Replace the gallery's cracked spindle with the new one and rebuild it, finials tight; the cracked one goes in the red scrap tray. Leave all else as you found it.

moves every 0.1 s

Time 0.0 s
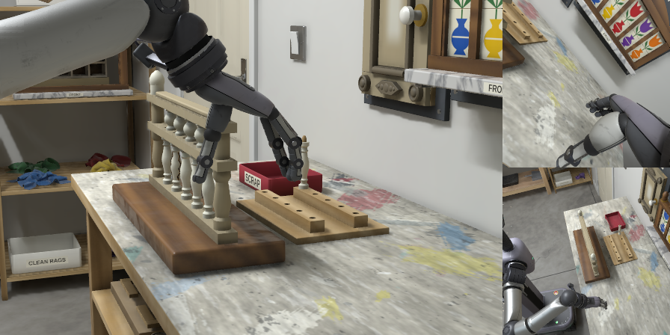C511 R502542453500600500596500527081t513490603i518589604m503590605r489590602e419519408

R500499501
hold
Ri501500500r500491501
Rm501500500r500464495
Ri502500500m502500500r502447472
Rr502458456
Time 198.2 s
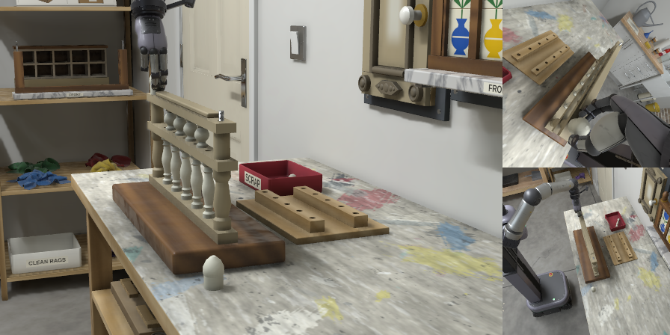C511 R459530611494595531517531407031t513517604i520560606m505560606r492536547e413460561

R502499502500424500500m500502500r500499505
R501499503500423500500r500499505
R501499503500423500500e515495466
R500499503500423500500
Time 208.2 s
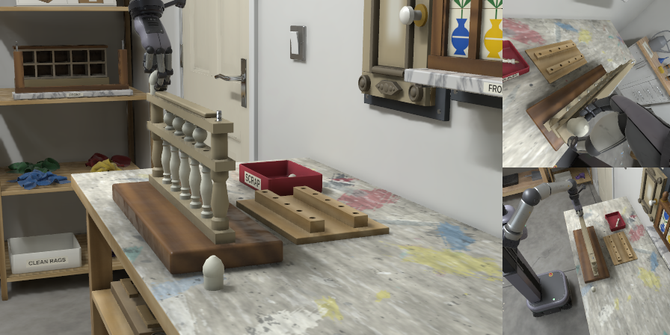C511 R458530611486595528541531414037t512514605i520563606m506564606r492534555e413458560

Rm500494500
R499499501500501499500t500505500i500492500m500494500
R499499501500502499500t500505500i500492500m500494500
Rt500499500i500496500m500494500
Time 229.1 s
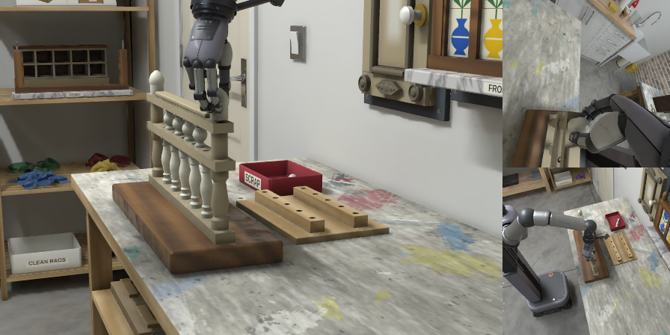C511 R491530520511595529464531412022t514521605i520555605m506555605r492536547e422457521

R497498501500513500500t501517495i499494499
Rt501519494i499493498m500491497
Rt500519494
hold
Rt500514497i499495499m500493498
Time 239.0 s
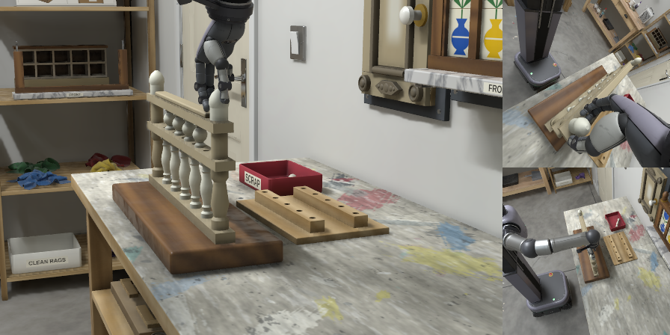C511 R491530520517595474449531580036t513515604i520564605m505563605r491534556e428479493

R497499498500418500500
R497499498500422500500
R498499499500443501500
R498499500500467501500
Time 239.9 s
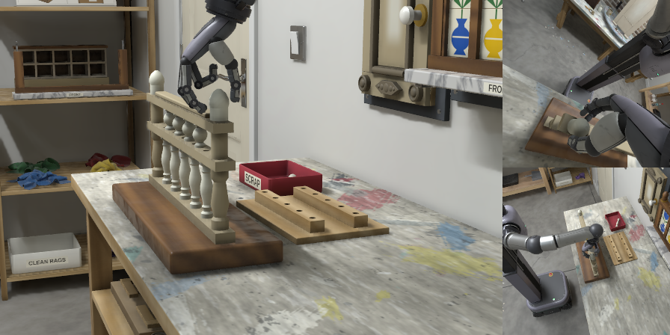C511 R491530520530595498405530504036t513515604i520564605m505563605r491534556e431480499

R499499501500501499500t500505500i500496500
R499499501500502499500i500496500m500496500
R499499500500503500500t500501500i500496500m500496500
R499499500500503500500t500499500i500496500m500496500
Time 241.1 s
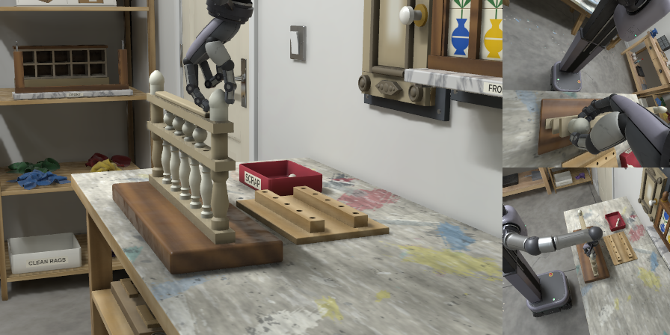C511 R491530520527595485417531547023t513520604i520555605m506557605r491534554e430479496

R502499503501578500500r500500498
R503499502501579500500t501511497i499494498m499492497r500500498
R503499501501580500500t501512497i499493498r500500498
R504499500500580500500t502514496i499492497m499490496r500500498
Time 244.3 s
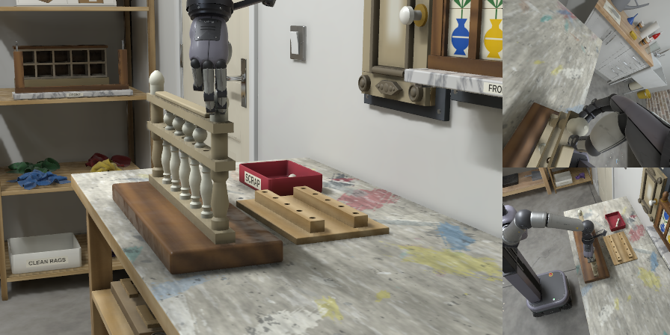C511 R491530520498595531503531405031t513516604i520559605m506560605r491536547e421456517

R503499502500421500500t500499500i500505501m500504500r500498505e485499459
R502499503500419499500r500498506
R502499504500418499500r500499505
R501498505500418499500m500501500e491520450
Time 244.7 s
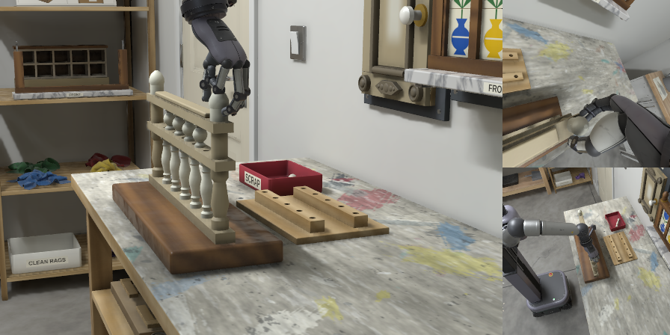C511 R491530520475595519575532442035t513515604i520563605m506563605r491533554e417456503

R501498505500418499500e496529451
R500499505500418499500e500536454
R499499504500418499500e504538462
R498499504500418499500e508538472
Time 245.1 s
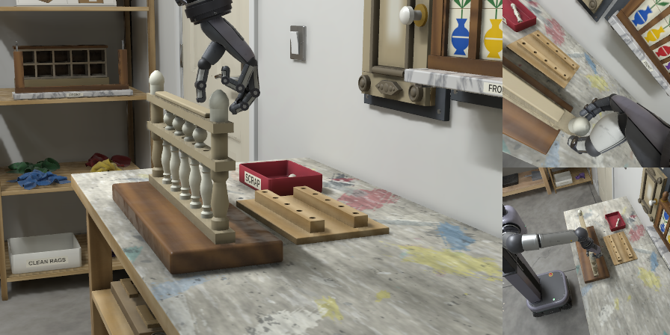C511 R491530521469595493592532522036t513515604i520563605m506564605r491534555e416466489

R498499503500418499500e512535483
R497499502500418499500
R497499502500417499500
R496499502500417500500
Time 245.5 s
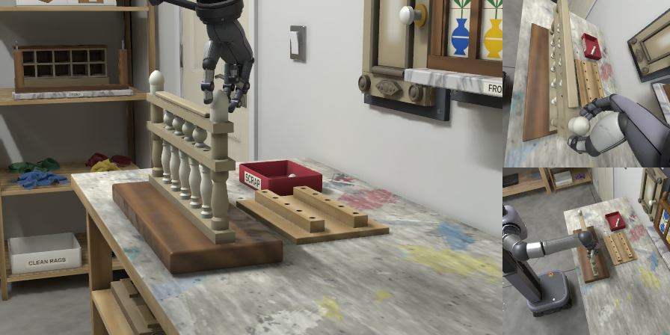C511 R491530520487595471541532586036t513515604i520563605m506564605r491534555e420475485

R496499502501417500500
R495499501501417500500
R495500500501417500500
R496500500501417500500
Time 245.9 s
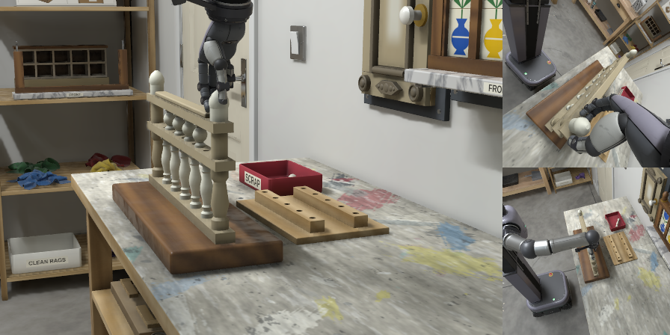C511 R491530520514595472458531585036t513515604i520563605m506564605r491534555e427479491

R496499499501418500500e515506520
R497499498500418500500e512505517
R497499498500422500500
R498499498500443500500
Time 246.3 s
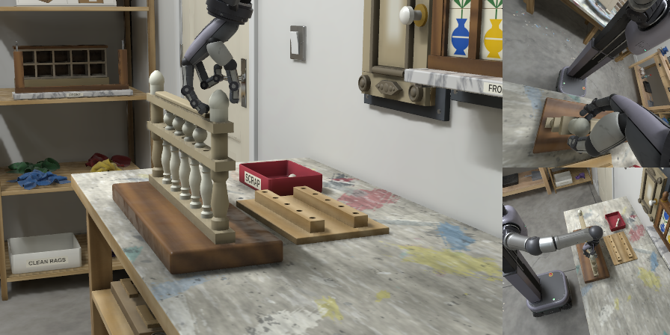C511 R491530520530595493408531522036t513515604i520563605m506564605r491534555e431480497

R498499500500467501500
hold
hold
hold
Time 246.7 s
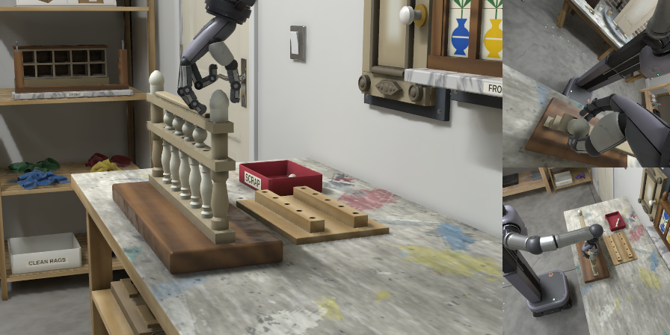C511 R491530520530595499405530504036t513515604i520563605m506564605r491534555e431480498

hold
Rt500504500i500495500m500496500
R499499501500501499500t500505500i500494500m500495500
R499499501500502499500i500494500m500495500
R499499501500503499500t500504500i500494500m500495500
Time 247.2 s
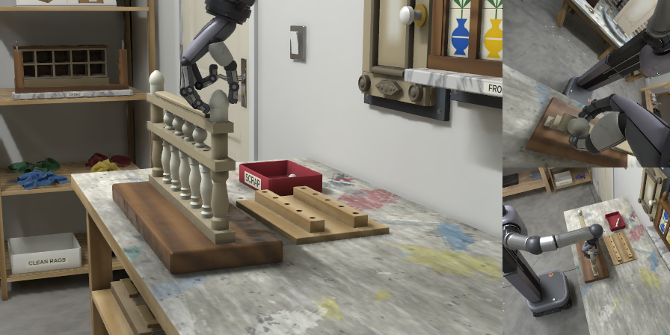C511 R491530520531595498405531505026t513519604i520557606m506559605r491534555e431480498

R499499501500503500500t500499500i500494500m500495500
R499499501500504500500i500494500m500495500
R499499501500508500500t500506499i499497499m500498499
R500499501500513500500t502518495i498493497m499495497r500500498
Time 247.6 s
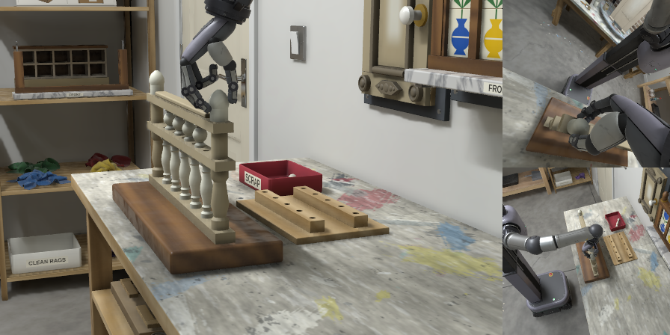C511 R491530520531595497406531511024t512519604i520554606m506556605r491534555e431480498

R500499502500523500500t503527491i498489495m499490495
R500499503500534500500t503527491i498487495m499489495r500500497
R499498504500551499500i498486495m500488495
R500498504500565499500r500500498
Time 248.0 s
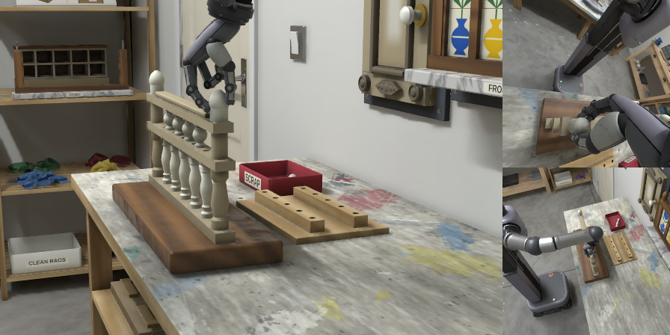C511 R491530520527595485417531547021t512522604i520554605m505556605r491534552e431480497

R501498504500575500500t504525491r500500498e488499480
R502498503500580500500r500500498e486498478
R503498502500581500500
R503498501500582500500m499487495r500501498
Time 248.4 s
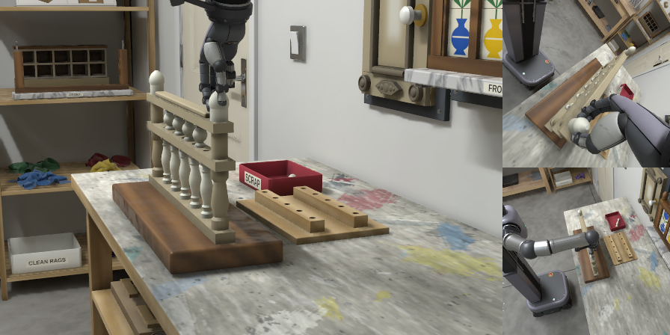C511 R491530521506595469481532593021t512522604i521554605m506557605r491534550e427479491

R503499500501582500500
R503499500501582499500e479487483
R503499499500582499500r500501499
R502499498500582500500
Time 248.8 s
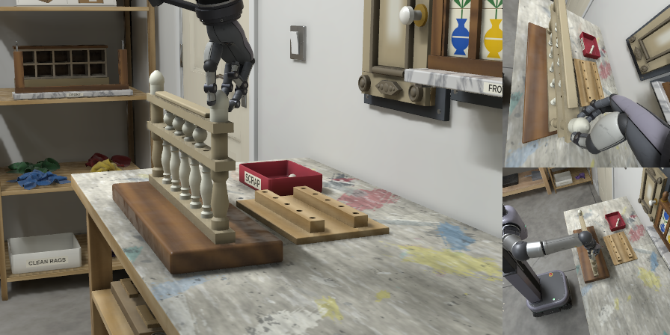C511 R491530521480595476560532573021t512522604i521554605m505556605r491535548e420475486

R502499497500582500500e486471507
R501499496500582500500
R500499496500582499500
R499499495500582499500e496465536
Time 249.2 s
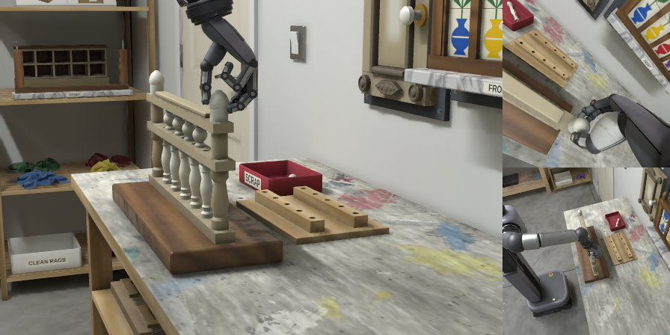C511 R492530521468595500595532499021t512522604i521554605m505556605r491535548e416465490

R498499495499583499500e500470542
R497499495500583500500
R496499496499583500500
R495499497499581500500e511489545
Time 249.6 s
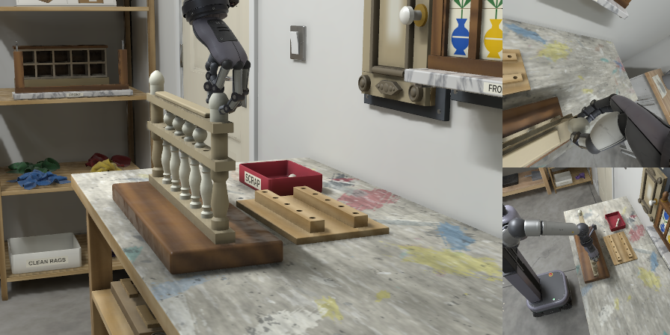C511 R492530520480595525559532426021t512522604i521554605m505556605r491535548e417456503

R495498498499572500500
R495498499500562500500
R495498499500554500500
R495498500500548500500t506525490r500501499
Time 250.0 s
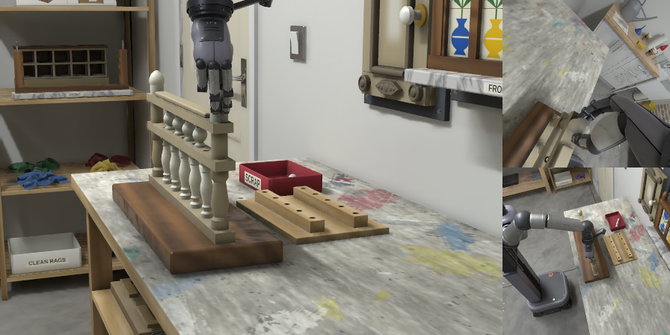C511 R492530520499595531505531405021t510522604i521553605m505556605r491535548e420455514

R495498500500534500500
R496498500500520501500t509526491
R496498500
hold
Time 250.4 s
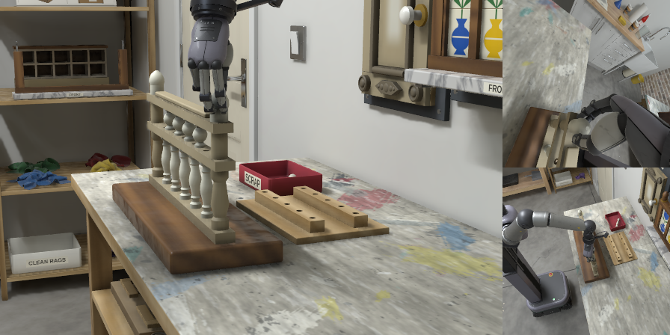C511 R492531520508595530477531408020t508521604i521553605m505556605r491536547e422456518

Rt511526490
hold
hold
R496498500500504500500
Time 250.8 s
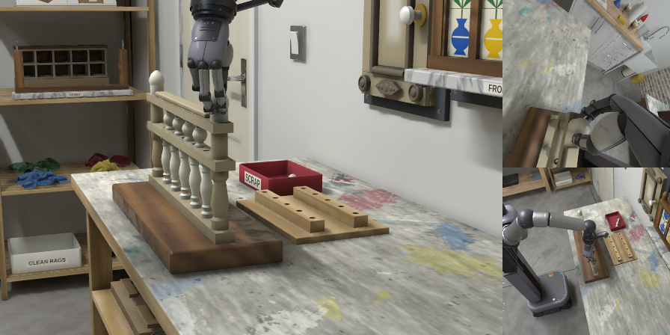C511 R492531520508595530476531408020t509521604i521553605m505556605r491536547e422456518

R496498500500508500500t512526490
R496498500501511500500e503504499
R496498500501512500500e503504499
Re503504498
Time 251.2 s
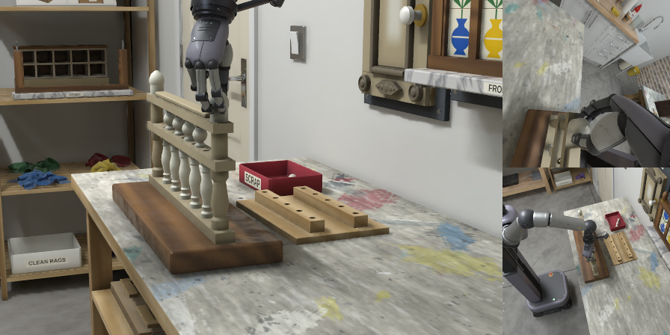C511 R492531520511595529467531411020t510521604i521553605m505556605r491536547e422457519

hold
hold
Rt513527490i496487495
hold
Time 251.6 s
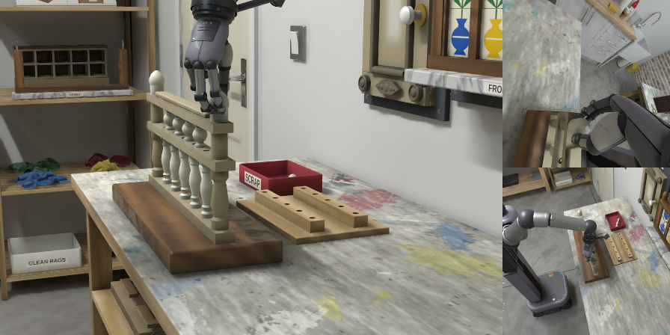C511 R492531520512595528465531412021t510521604i521553605m505556605r491536547e423457519

hold
Rt507514497i499493498m500494498
Rt499500500i501500500m501500500
Rt500499500i501501500m500502500
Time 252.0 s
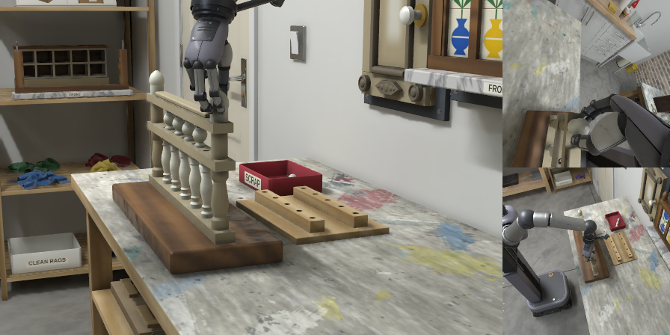C511 R491530520512595528464531412023t509519604i521554605m505556605r491536547e423457519

Rt500498500i500503500m500503500
Rt501498500i500504500m500504500
Rt501494500i500509500m500508501r500499502
Rt502486500i499516500m500516501r500499504
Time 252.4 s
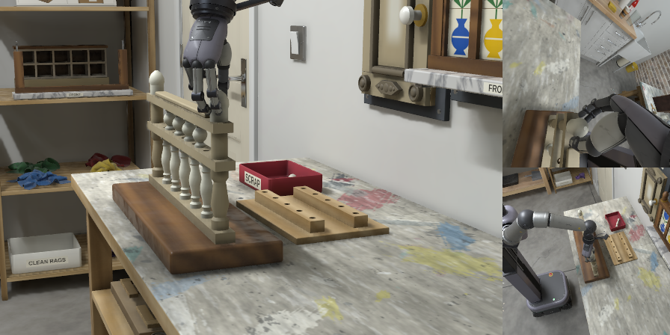C511 R491530520512595529464531412035t510514604i521561605m505563605r491536548e423457519

Rt502485500i499517500m500516500r500499504
Rt502490500r500499505
Rr500499504
Rt501499500m500501500r500499504
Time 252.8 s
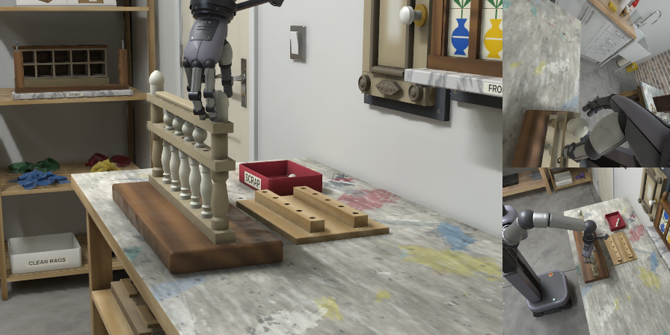C511 R491530520512595529464531412062t512502605i520576605m505577605r491534554e423457519

R499499501
R499499501500501500500
hold
R499492501
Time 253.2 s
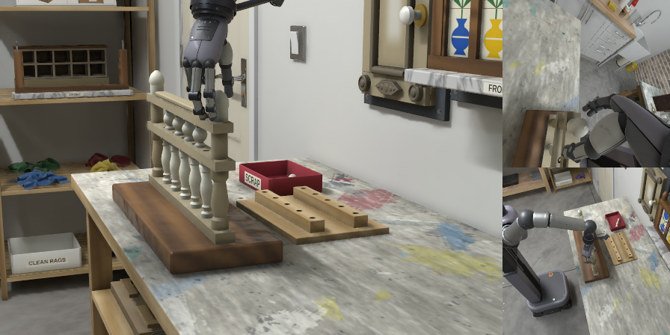C511 R491530520512595529463531412062t513502605i520576605m505576605r491534555e423457519

R499481501
R496469500500496500500
R490461498500491500500
R482459495500484500500
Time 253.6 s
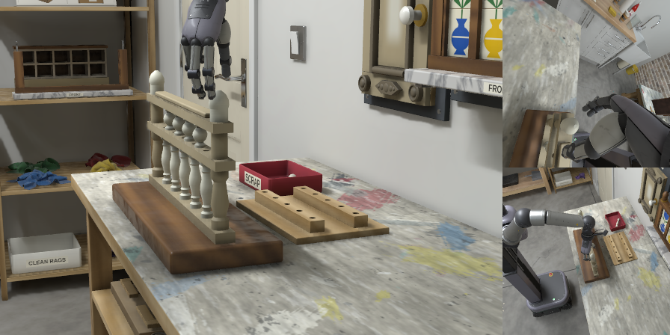C511 R491523520511595529466531411062t513502605i520576605m505576605r491534555e420455518

R475461491500478500500e467476481
R470464489500473500500e462476475
R468466489500470500500e459479472
R469467490499470500500
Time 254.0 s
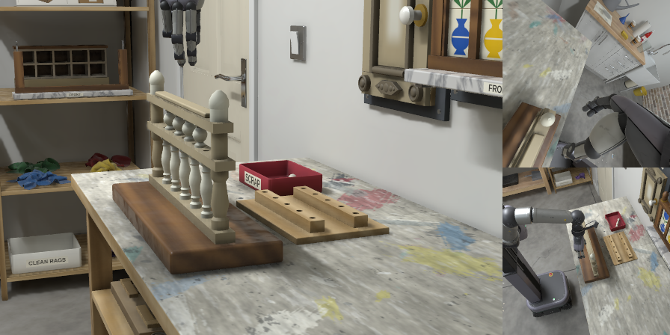C511 R481510516502595531495532405062t513502605i520576605m505576605r491534555e409447512

R471471491500472501500e460479497
R474474492500475501500e462474537
R481480495500483500500e471478548
R489486498e482487538
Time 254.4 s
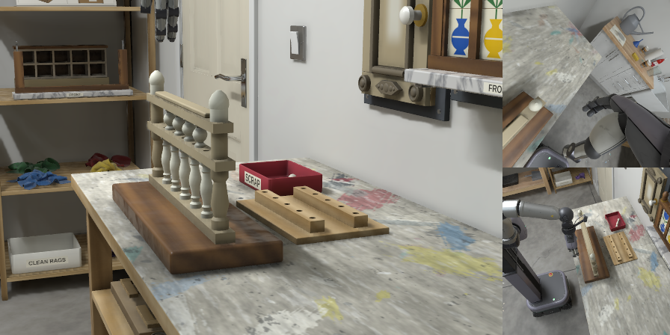C511 R473502513493595531519532407062t513502605i520576605m505576605r491534555e397440517

hold
hold
hold
hold
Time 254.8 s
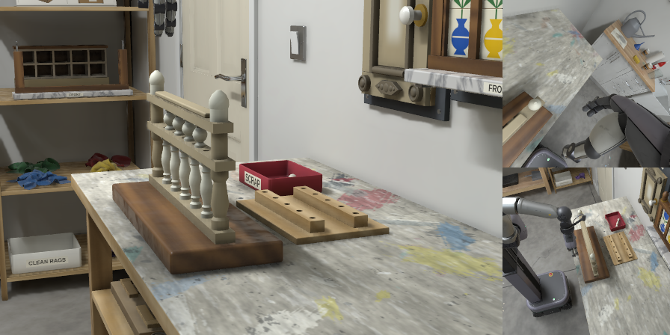C511 R473502513493595531520532407062t513502605i520576605m505576605r491534555e395439521

hold
hold
hold
hold
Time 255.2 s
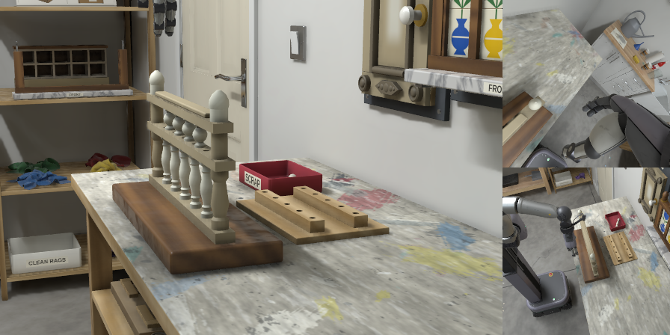C511 R473501513493595531520531407062t513502605i520576605m505576605r491534555e395439521

hold
hold
hold
hold
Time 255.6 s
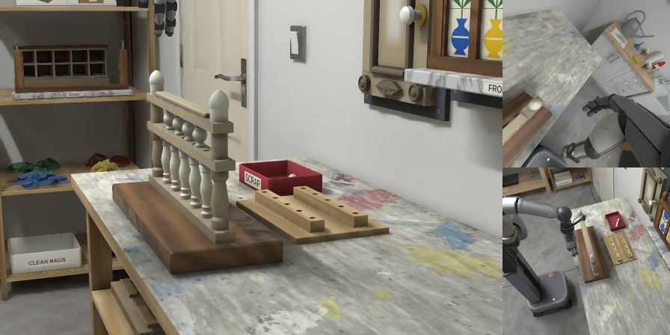C511 R473501513493595531520531407062t513502605i520576605m505576605r491534555e395439521

hold
hold
hold
hold
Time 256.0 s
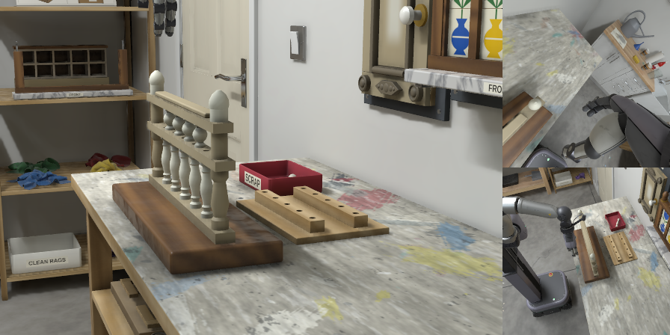C511 R473501513493595531520531407062t513502605i520576605m505576605r491534555e395439521

done
